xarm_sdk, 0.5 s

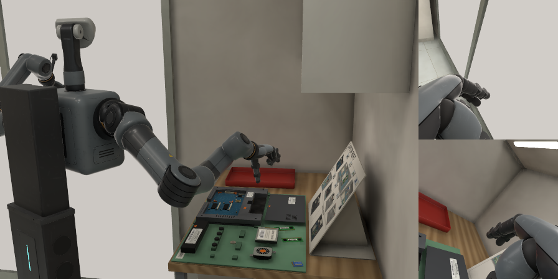R 545 -404 190, 45 -5 -89, 89 -3 45, 96, tips 17 -13 122, 29 106 123, 6 107 125, -13 40 67. L 310 477 411, 75 -20 -63, 12 -90 43, 96, tips 17 13 122, 29 -106 123, 6 -107 125, -18 -107 121. Base. Camera -747 -1243 666, 74 63 -23, 65 -76 -3
right.set_servo_cartesian([545.2, -404.4, 189.8, 153.5, 1.8, 87.3])
right.set_gripper_position(850)
right.move_thumb(16.9, -12.9, 121.9)
right.move_index(29.1, 106.0, 123.5)
right.move_middle(5.6, 107.1, 124.6)
right.move_ring(-13.1, 40.2, 67.0)
left.set_servo_cartesian([310.2, 476.6, 411.4, 145.9, -40.6, 31.5])
left.set_gripper_position(850)
left.move_thumb(16.8, 12.6, 122.0)
left.move_index(29.1, -106.0, 123.5)
left.move_middle(5.6, -106.9, 124.6)
left.move_ring(-18.0, -107.0, 121.0)
base.move(0.0, 0.0, 0.0)

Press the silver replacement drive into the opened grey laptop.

right.set_servo_cartesian([446.0, -477.6, 137.4, 174.5, -3.9, 50.5])
right.move_thumb(16.8, -12.7, 121.9)
right.move_index(29.1, 105.9, 123.5)
right.move_middle(5.6, 107.0, 124.6)
right.move_ring(-13.1, 40.2, 67.3)
left.set_servo_cartesian([310.1, 476.9, 411.4, 145.9, -40.6, 31.5])
base.move(0.1, 0.0, 0.0)
